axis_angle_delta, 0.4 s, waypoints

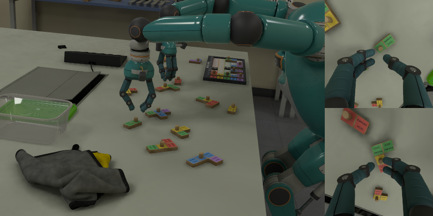R 580 39 54, -1 -1 -100, -64 77 0, 16, tips 0 -18 146, 12 16 147, -12 16 147. L 608 406 60, -1 0 -100, 96 29 -1, 16, tips 0 18 146, 12 -16 147, -12 -16 146. Base. Camera 354 1633 539, 13 -92 -36, -98 -17 7

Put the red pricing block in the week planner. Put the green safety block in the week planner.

right position: 0.0 0.0 -0.6; rotation: 0.65 -0.51 -0.55 0.2; gripper: 1.7; index: 0.0 0.0 0.0; middle: 0.0 0.0 0.0
left position: 0.4 0.8 -1.2; rotation: 0.18 -0.26 0.95 1.5; gripper: 1.7; thumb: 0.0 0.0 0.0; index: 0.0 0.0 0.0; middle: 0.0 0.0 0.0
base: 0.0 0.0 0.0
